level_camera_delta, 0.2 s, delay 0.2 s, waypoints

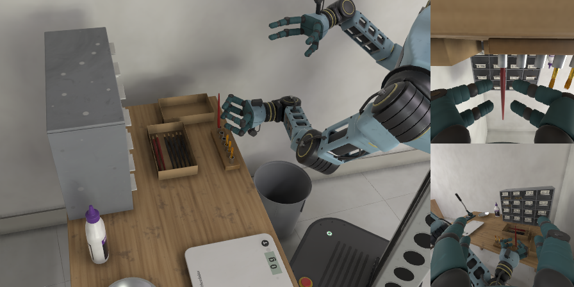R 250 665 1135, -74 7 -66, -66 10 75, 112, tips 19 -66 131, 19 66 131, -19 66 131, -19 -66 131. L 69 881 1042, -96 -3 -26, 26 0 -96, 25, tips 19 21 109, 19 -20 109, -19 -21 109, -19 20 109. Camera 957, 4 69 72, 100 -6 0

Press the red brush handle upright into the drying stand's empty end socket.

R500500499500500500500 L535493509500500500519t500509505i500490505m500491505r500510505
